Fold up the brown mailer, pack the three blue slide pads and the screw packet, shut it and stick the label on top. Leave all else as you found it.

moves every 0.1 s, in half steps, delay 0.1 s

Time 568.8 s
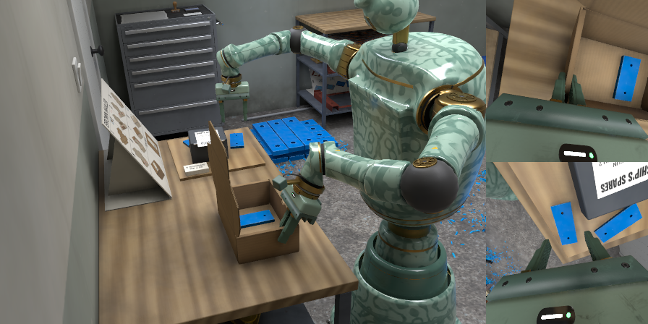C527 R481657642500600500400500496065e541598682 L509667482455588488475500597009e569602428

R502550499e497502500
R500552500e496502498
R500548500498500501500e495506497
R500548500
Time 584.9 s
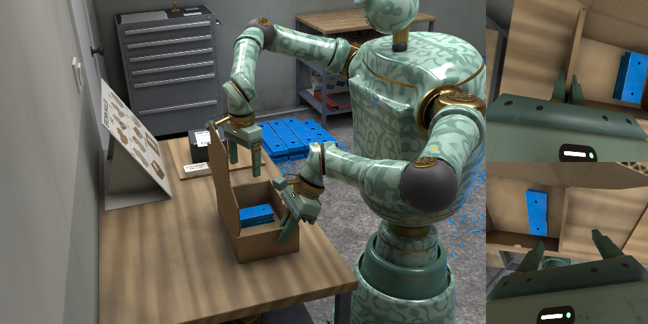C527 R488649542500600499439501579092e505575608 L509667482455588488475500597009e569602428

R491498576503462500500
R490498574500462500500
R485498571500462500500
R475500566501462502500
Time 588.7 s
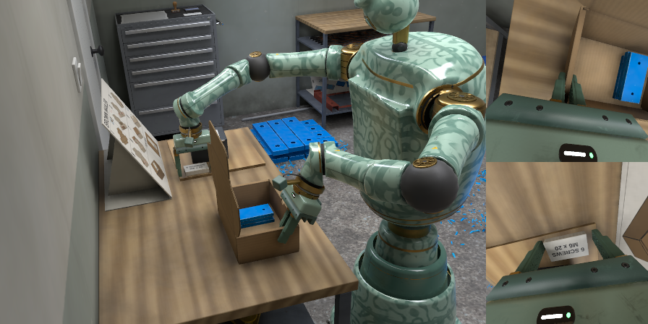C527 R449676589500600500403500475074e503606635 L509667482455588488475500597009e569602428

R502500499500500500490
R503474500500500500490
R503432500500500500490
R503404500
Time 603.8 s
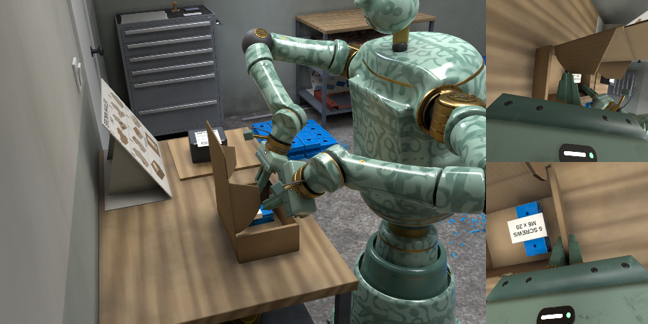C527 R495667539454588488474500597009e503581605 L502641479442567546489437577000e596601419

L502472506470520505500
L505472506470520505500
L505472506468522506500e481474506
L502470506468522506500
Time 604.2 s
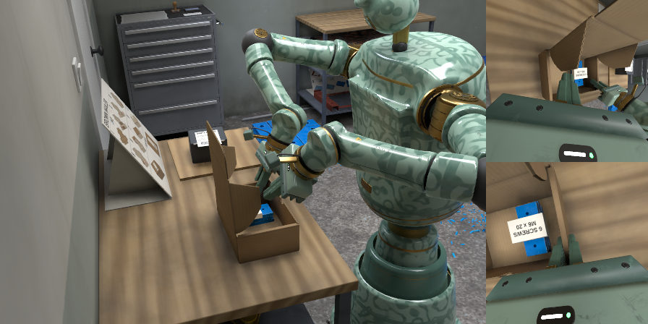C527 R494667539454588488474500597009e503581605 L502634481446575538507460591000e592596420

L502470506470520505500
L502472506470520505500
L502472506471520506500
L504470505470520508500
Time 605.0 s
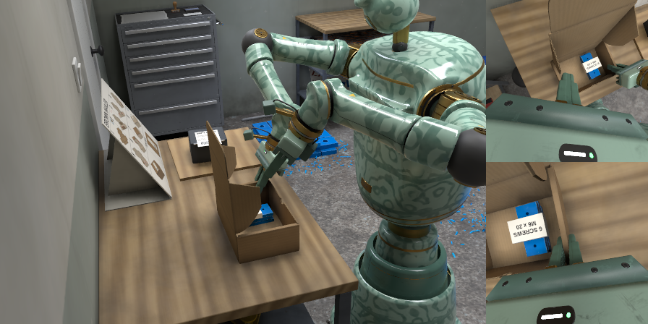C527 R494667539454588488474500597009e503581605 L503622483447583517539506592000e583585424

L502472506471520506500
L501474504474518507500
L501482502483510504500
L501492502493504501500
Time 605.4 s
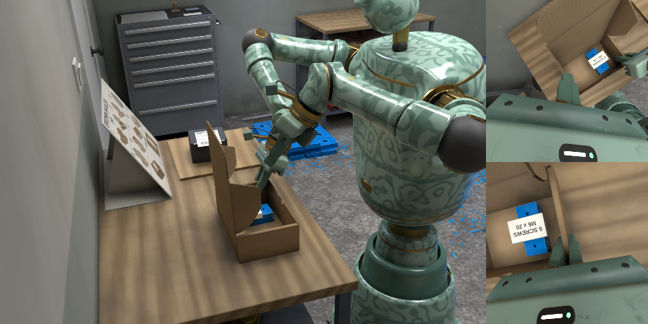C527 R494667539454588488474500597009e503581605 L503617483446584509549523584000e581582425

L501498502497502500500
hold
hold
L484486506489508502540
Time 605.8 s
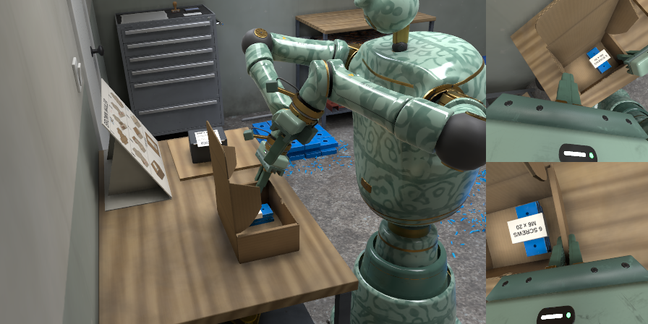C527 R494667539454588488474500597009e503581605 L503616484446584508550525583000e580581426

L465474512477516504540
L459470517473518505540
L461470515471518506525
L461468513472518508500e468470530
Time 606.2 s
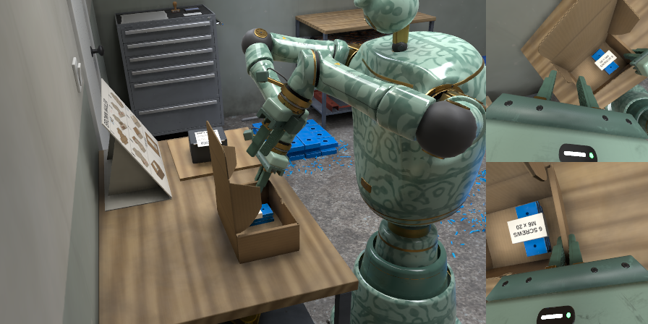C527 R494667539454588488474500597009e503581605 L496611486444583500558539572054e574577430

L459468514472520508500e468472533
L459468514471520506500e466480531
L461468515471518506500
L461468515472518508500
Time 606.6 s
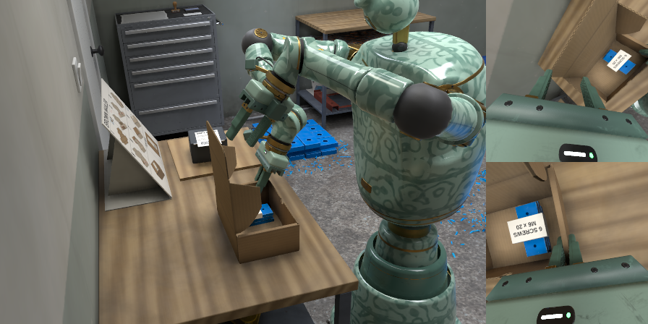C527 R494667539454588488474500597009e503581605 L486604489439579490566557550056e564570439

L461468515474518507500
L459468514473518505500
L456470514472518508500
L448480507478516505500
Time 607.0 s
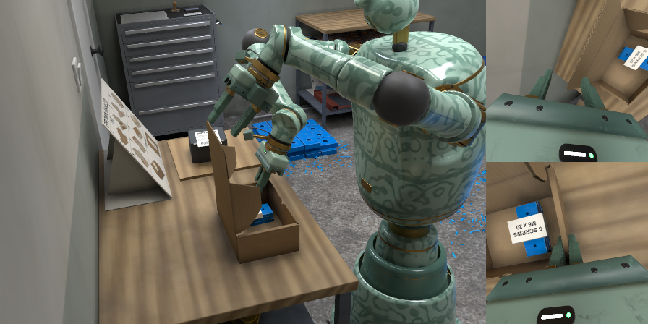C527 R494667539454588488474500597009e503581605 L478598492435574484569566530056e559568445

L442494497485510505500
L448518492493506504500
L465538493497502503500
L500530500498500504500
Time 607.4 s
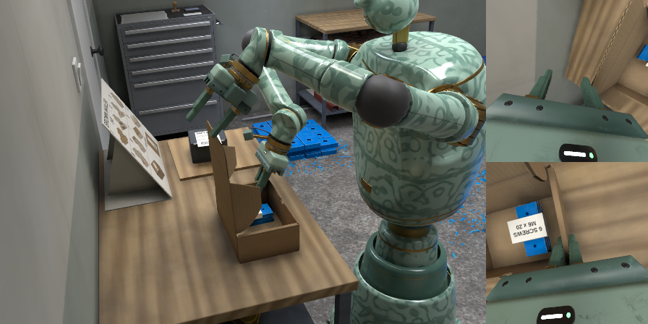C527 R494667539454588488474500597009e503581605 L466600491432571482569570518056e552572450

L533508508499500508500
L544498512499500508500
L540500510498500510500
L531504508496500514500
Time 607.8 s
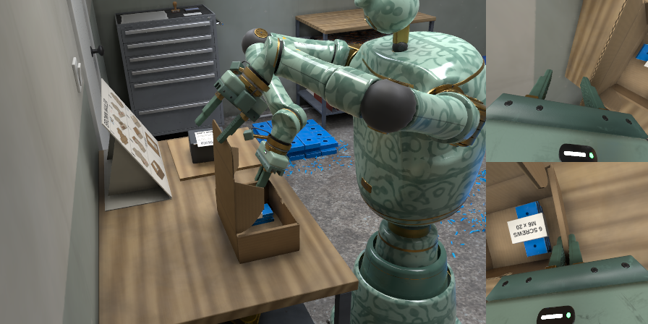C527 R495667539454588488474500597009e503581606 L472601493428567481565574517055e555572447

L524510506494498518500
L533516508494500518500
L547522512496500517500
L550528512495500515500
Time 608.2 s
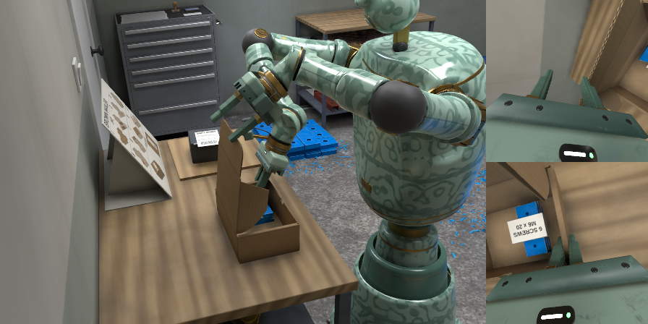C527 R494667539454588488474500597009e503581605 L480601495419555479553584514054e558572444

L543534510495500515500
L532538507493498522500
L522538505491498529500
L515530503490500532500
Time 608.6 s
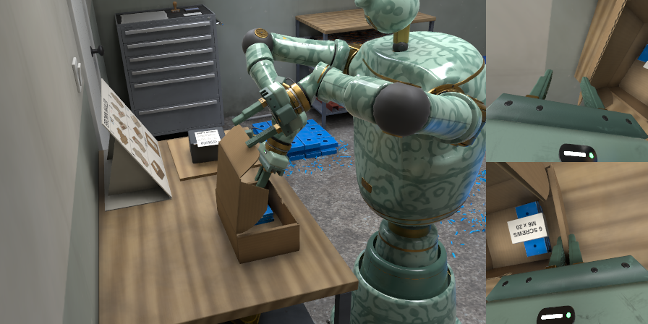C527 R495667539454588488474500597009e503582605 L489606498411540476538592511055e559572443

L508522501492500533500
L489522496492500533500e474536509
L471526491490500532500e475542511
L461528489490498532500e474548507
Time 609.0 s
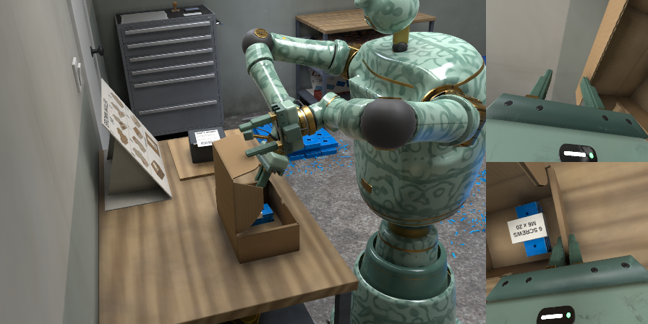C527 R495667539454588488474500597009e503582605 L489611498404515475514599504055e554579444

L461528489490498532500e475548508
L472528492e482534510
L485528495498500501500e492514507
L492518497503500485500e503486503
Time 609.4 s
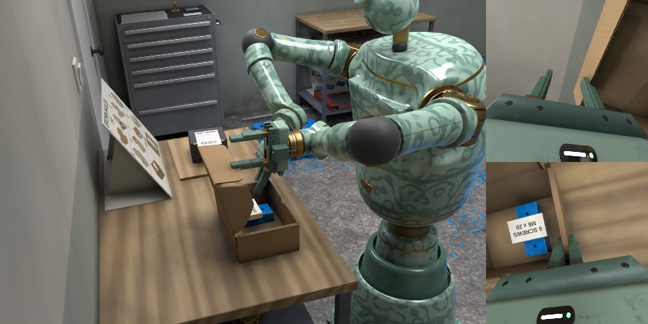C527 R495667539455588488474500597009e503581605 L482616496403497474497600500055e549588446

L495510497506500471500
L497506497508500464500
L500506497508498464500
L504508499508498464500
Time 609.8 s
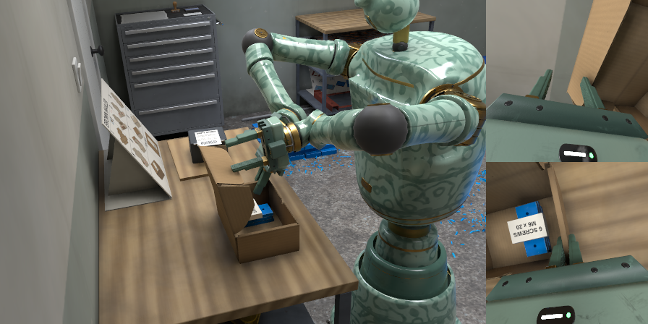C527 R495667539454588488474500597009e503581605 L481618496405518475518598505055e552582445

L506510500510500465500
L506508500510500465500e517466498
L506506500508500469500
L506504500504500480500
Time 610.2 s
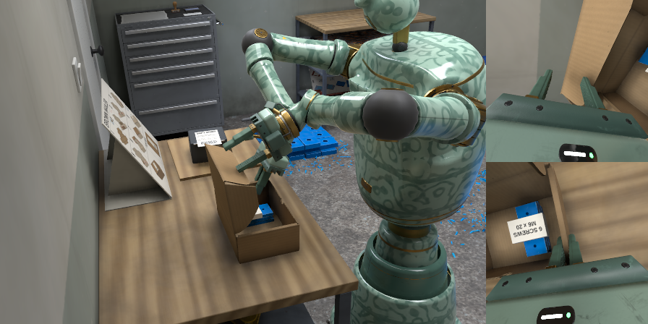C527 R494667539454588488474500597009e503581605 L483620496413544477542590512055e555575445

L504502499502500490500
hold
L499500498
hold
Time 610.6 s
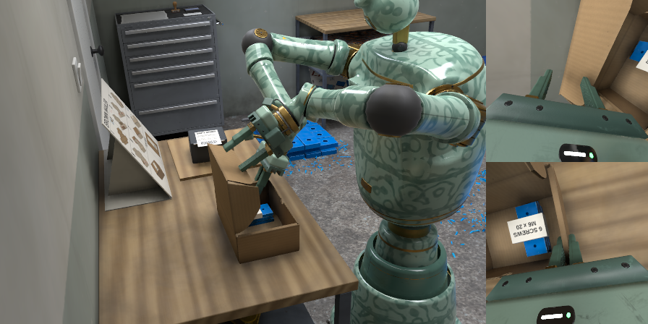C527 R494667539454588488474500597009e503581605 L483620496416550478548587513056e556573445

hold
R500500500500500500537 L504506499503500485500
R504494502 L507512499506500471500
R518464508 L508514501510500465500
R530432516500500497500 L510514502510500465500
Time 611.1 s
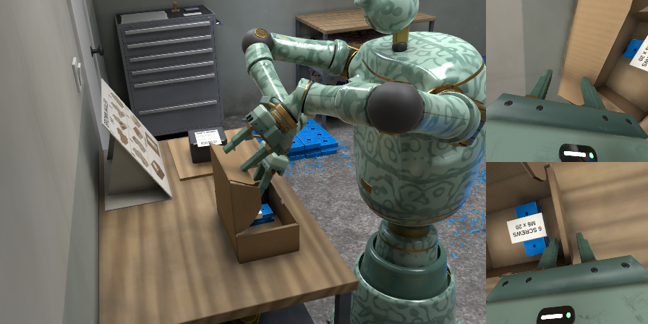C527 R495666540455588488474500597046e504579606 L484622496424562480560578516055e557572445

R524428534504500489500 L513514502510500465500
R510438552507500481500 L514514504508500467500
R496448566509500477500 L514518504508500467500
R484456574512502474500 L515522505510500465500
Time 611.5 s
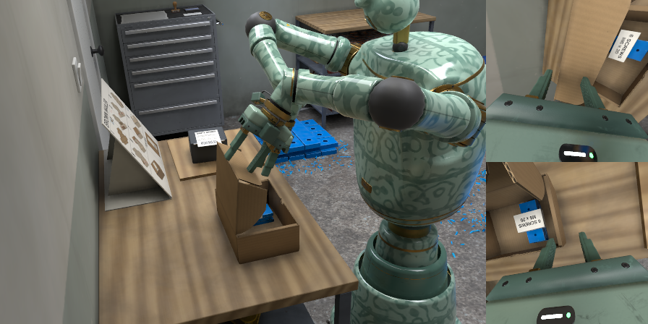C527 R499652547461592490474500597046e506570615 L487624497441579484576561521056e557571445

R469468574516504476500 L521524506510500465500
R453476574518504482500 L525530508508500467500
R441484572522506486500 L532542510508500469500
R431486573526508491500 L540552510508500472500
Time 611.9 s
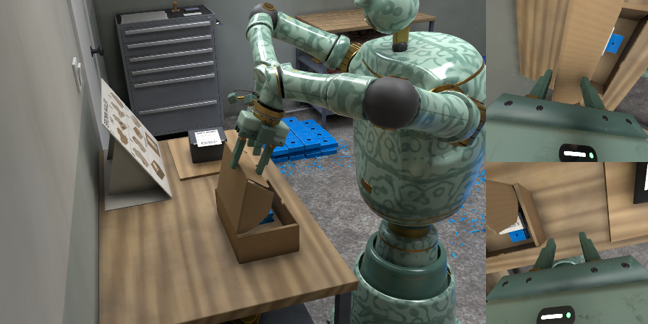C527 R493645563477597500476494597046e509568631 L491629498463593490589538524056e555571447

R428488572528508492500 L542560509506500476500
R429490571528508492500 L536560508504500486500
R429490571529508494500 L533560508500500503500
R429490571527506495500 L526558506494500518500
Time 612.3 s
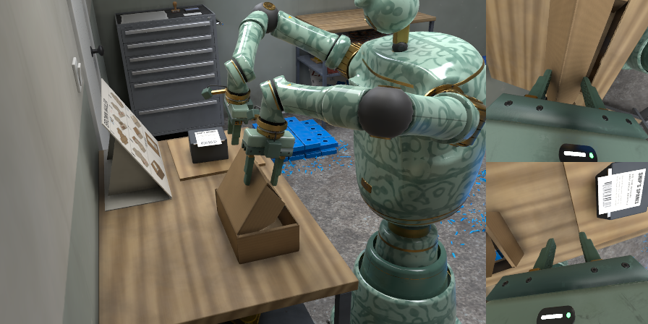C527 R477642581486596522481475595046e510568632 L500642501479598495594522526057e554577446

R428488572526506493500 L521552503491500529500
R433490566526508493500e485526486 L515542503492500531500
R459498541521504497500 L514534504496500520500
R485506516515502503500 L514526504500500503500
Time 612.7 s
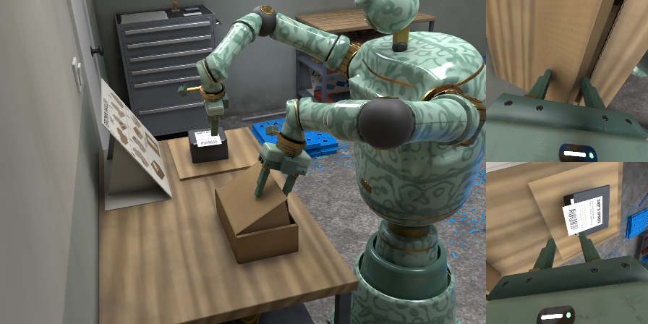C527 R463640595493591540483459590046e507572629 L505652502460591489588542524057e553581444

R497508503511500504500 L513516502503500485500
R500508500511500504500 L511510504506500471500
R501508502511500504500 L508506503510500465500
R500508500510500502500e492514488 L507506502511500464500
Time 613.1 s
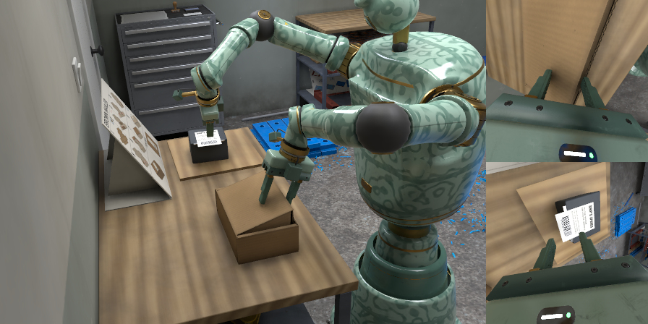C527 R462642596491588548484452586046e507572626 L507656502469595491591533525057e552581445

R500508500510500502500e493516492 L507506502511500464500
R501510502510500502500e491516487 L504504502510500465500
R502508499510500502500 L503504500508500467500
R502508499510500502500 L503506500508500469500
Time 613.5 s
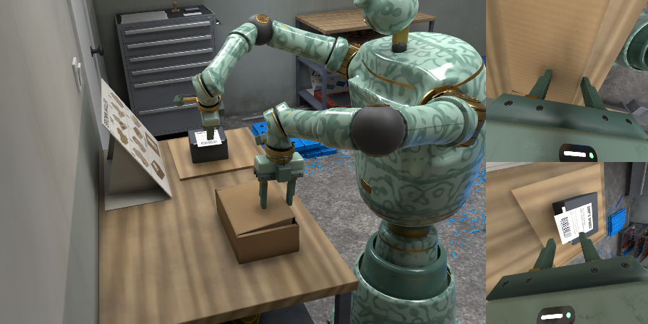C527 R462644596490583555485444582046e505575622 L508657503498600500596502526056e550583447

R500510500510500502500 L501508502507500478500
R500508500508500501500 L500508500504502486500
R501504502506500500500 L500506500
hold
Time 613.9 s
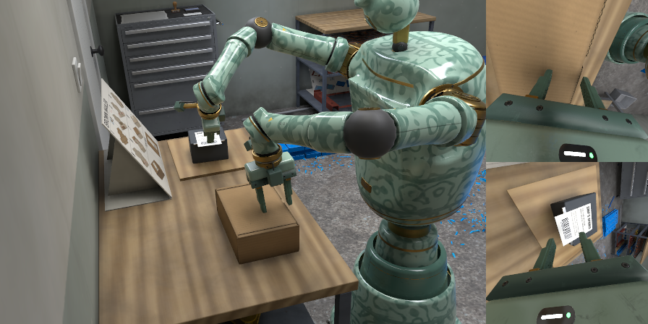C527 R462646596489579560486439578046e504576619 L508658503513599504596486525056e548585449

hold
hold
R500520506513500502500e493520485 L495472497503500503500
R498538513525500505500e488536471 L484446490507498505500
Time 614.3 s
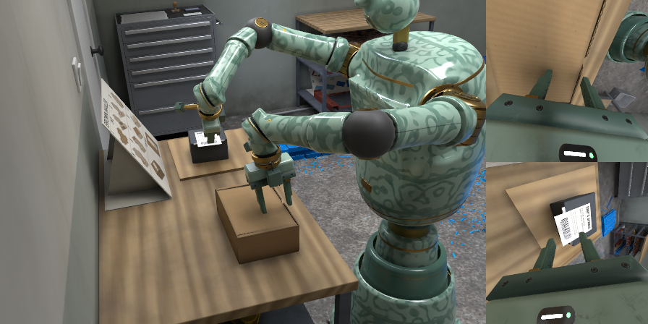C527 R462646596489579561486438577046e504576619 L508658503513599503596486525056e548586449

R496538517526500506500e489536472 L465456477513498510500
R495528522521500506500e491534487 L449478468520498514500
R495518531513500502500e492534512 L445488463523498517500
R493510535 L442490463524498519500
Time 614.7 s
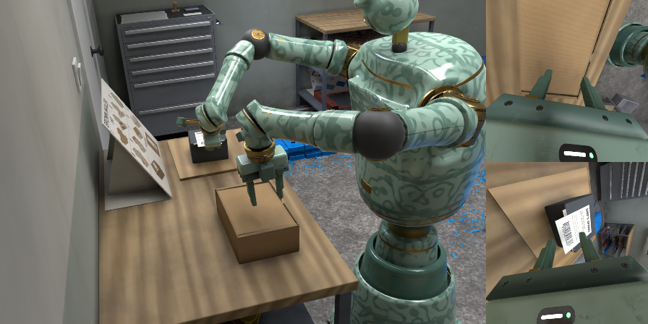C527 R461654600486566574489425565046e502584614 L501650498506599514596490525056e551585445

R497504524 L443490464524498519500
L447490466520498517500
L468494478513498512500
L487496490
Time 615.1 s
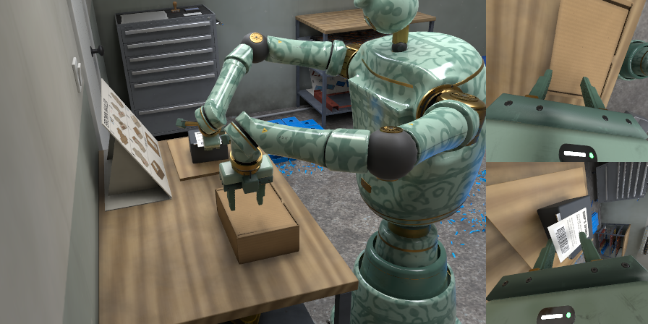C527 R460655605486565575488424564046e501587618 L488648490494595530597498526056e555592439

L496498498501500502500
hold
hold
hold
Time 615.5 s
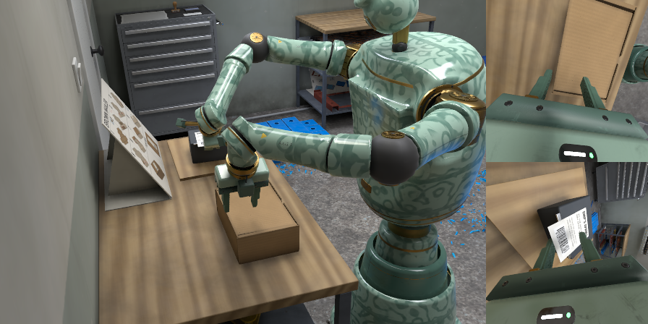C527 R460655605486565575488424564046e501587618 L486648489491594533597500526056e555593439

R500494503501500502460 L503498503500500500460
R500492503503500500460 L502498506501498502460
R501492504502500499460 L501498504501498502460
R498496510500500500490 L501500504500500500474
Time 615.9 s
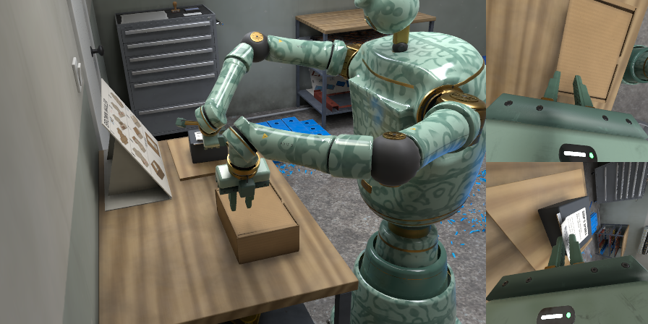C527 R460654604486563576489423562001e501586617 L487648489490594533596500527016e556593438

R500476500500498500500
R502450493499494498500
R502436487494484500500
R500436487492474499500
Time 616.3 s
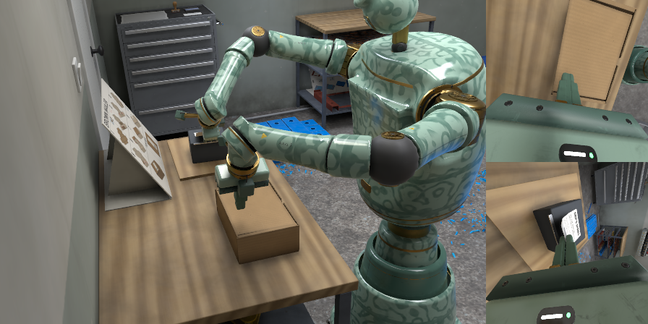C527 R459647604484565574486424563000e502582618 L486648490491594533596500526000e556593439

R502444480492468499500
R508454469494466500500
R515468453497464500500
R523478438500464500500e502494496
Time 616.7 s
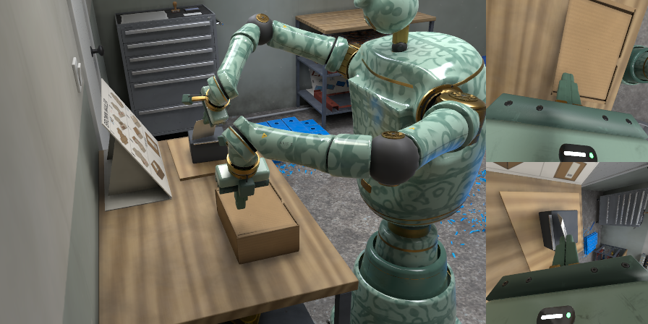C527 R460636598467569564470428562000e505575625 L487648490491594533596500526000e556593439

R528486428501464502500 Le498494501
R531490423501464502500
R531492423501466502500
R533490422501464502500
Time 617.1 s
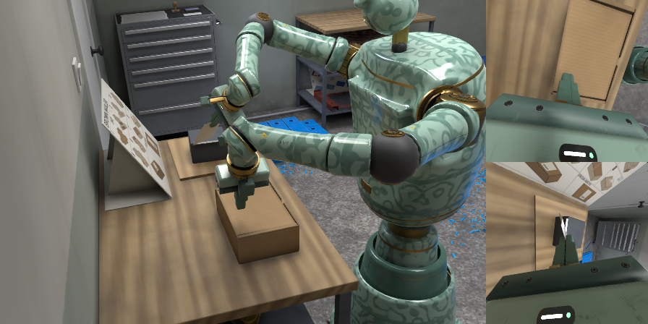C527 R466633581450568553454427551000e505574621 L487648490491594533596500526000e556593439

R533490422500464500500
R533492422498464501500e497506469
R533494422500464503500e496512464
R533496422501464502500e496514464
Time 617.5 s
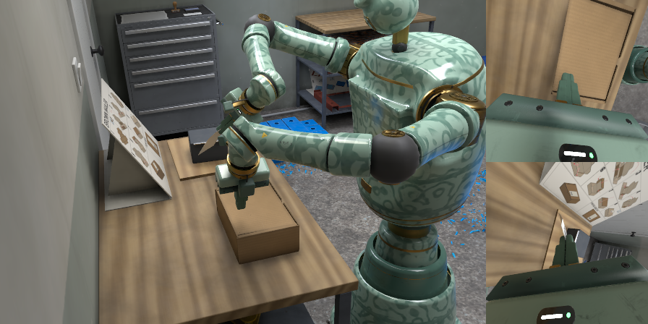C527 R474631562435567536442426534000e505574611 L487648490491594533596500526000e556593439

R534498420501464502500e496518461
R534504420500464503500
R533506419500464503500
R534506420501464502500
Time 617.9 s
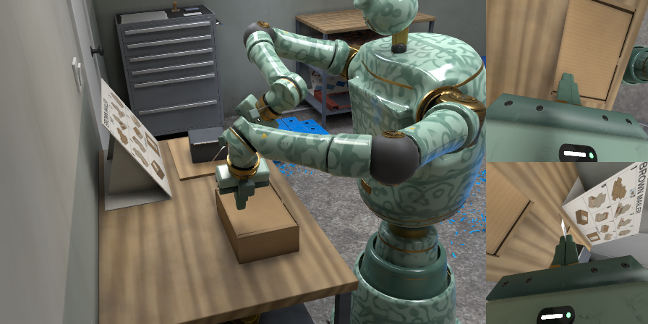C527 R480631546427566519437425519000e504577605 L487648490491594533596500526000e556593438

R536506422501464502500
R534508420498464501500e497542463
R534510420498464501500e497548466
R536508422500464503500e500544466
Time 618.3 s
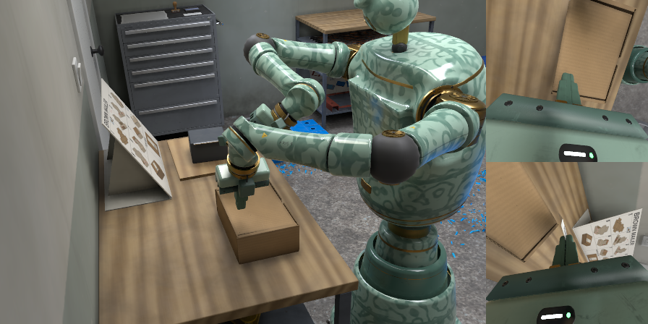C527 R487633528424565500435424501000e504583595 L487648490491594533596500526000e556593439

R536508425500466503500e503542466
R531506431501468502500
R521504453500478500500
R510502481498490501500
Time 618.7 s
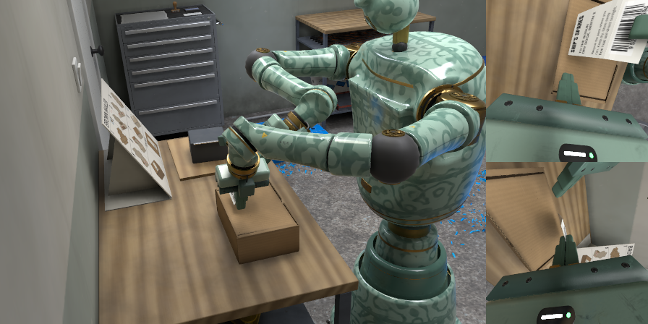C527 R494635512426565482437424484000e505592587 L487648490491594533596500526000e556592439

R503500495
hold
hold
hold
hold
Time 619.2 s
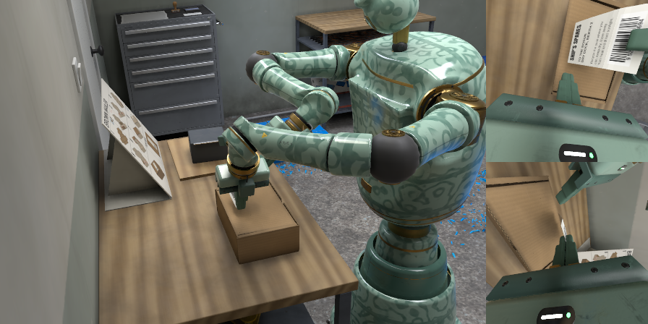C527 R495635511426564480438423483000e505593586 L487648490491594533596500526000e556593439

hold
R500500503
hold
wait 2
R506520500
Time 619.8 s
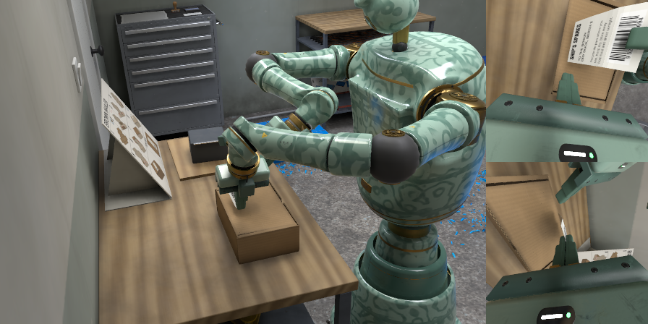C527 R495635511426564480438423483000e505593587 L487648490491594533596500526000e556593439

R510542502 L500500506497500500500
R517546504 L498510531484500500500
R525540508499500498500 L495522559472500501500
R526538509 L495528568469498500500
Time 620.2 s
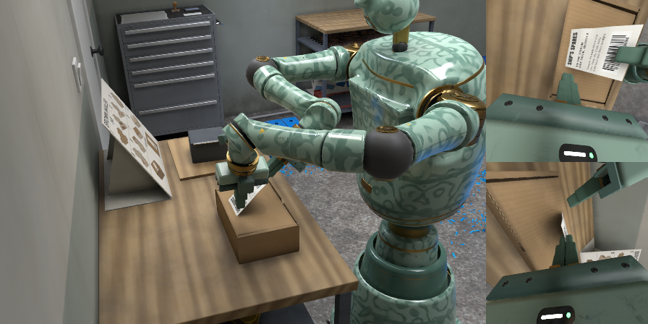C527 R498644511426564480438423483000e505597586 L486650494491596526596502526000e553592441

R523540509 L495532559472498501500
R520542504 L497536534482500500500
R514538501 L500538516
R508526501 L501526504498500501500
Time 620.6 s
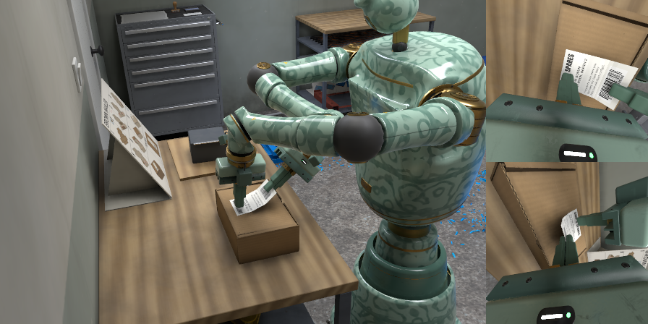C527 R502653513426564480438424483000e505601584 L485657505491599509596507526000e544589453

R503510500 L501512502
R501504502
hold
hold
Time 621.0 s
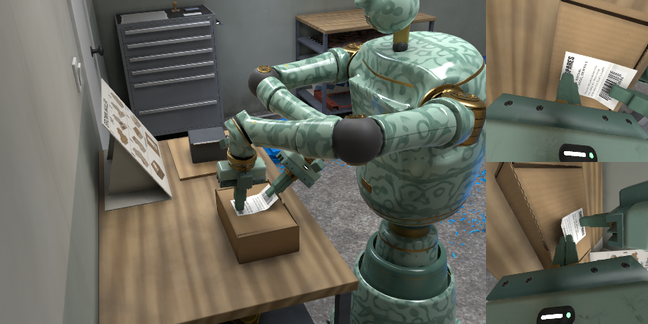C527 R503655513426564480438423483000e506603583 L485659505490599508596508526000e543591453

hold
R501498502500500500514
hold
hold
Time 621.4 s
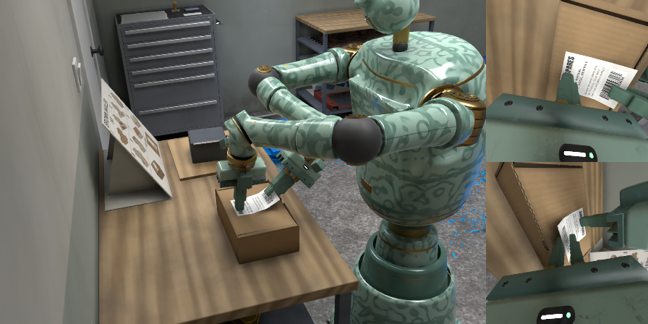C527 R503655513426564480438423483014e506603583 L485659505490599508596508526000e543590454

hold
R514498504
R540498513
R541494536e498484501
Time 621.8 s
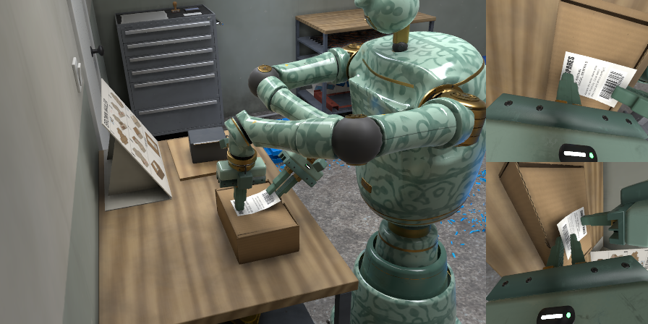C527 R505655514426564480438423483014e506603583 L485659505490599508596508526000e543590454

R513490570e483480541
R489486589497506497500e475476569 L503500503
R479482584492514494500 L505484503
R478480566489520491500 L525478508
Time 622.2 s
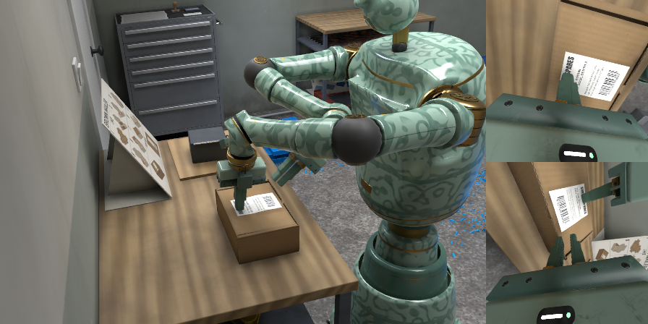C527 R508653529427565480436424486014e503598590 L485659505490599508596507526000e543590453

R474476556487526488500 L553488513e517476483
R472476550485530486500 L554506514
R471478549484530485500 L531522508
R469478547483530486500 L510524502
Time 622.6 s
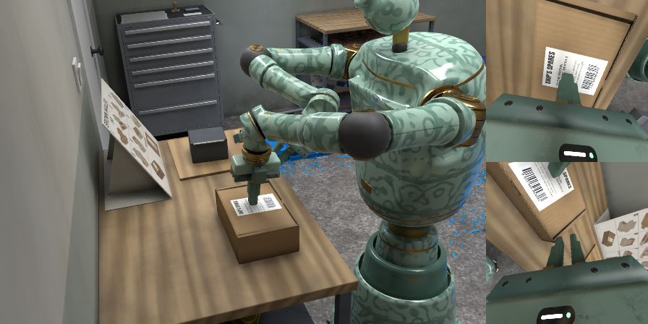C527 R502648541430570487429430508014e501593604 L494658507490599508596508526000e546587451

R472478548484528487500
R472478548484530485500 L504500502
R474478546484530485500 L508484503
R480482535488522489500e505498549 L525478508
